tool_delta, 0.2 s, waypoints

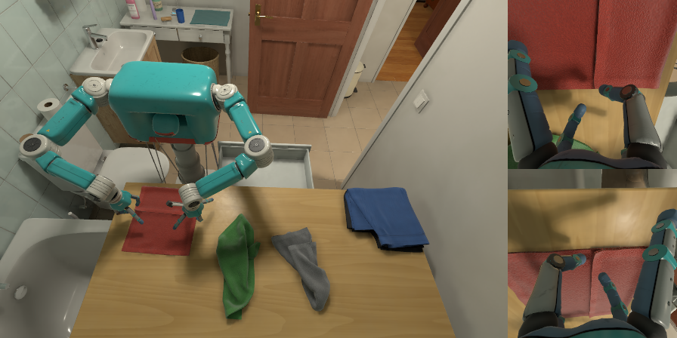R -482 988 461, 12 99 11, 73 -16 67, 30, tips 0 -22 123, 97 0 108, 0 22 123, -92 0 112. L -212 986 438, -11 99 12, -68 -16 71, 31, tips 0 22 123, 96 0 108, 0 -22 123, -94 0 110. Base. Camera 1881, 4 82 57, 100 -4 0

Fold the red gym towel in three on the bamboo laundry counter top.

R482482493502500501499t500500500i499500501m500501499r497500497 L520484494502500501501t500501500i500500500m500500500r498500498 B500500500
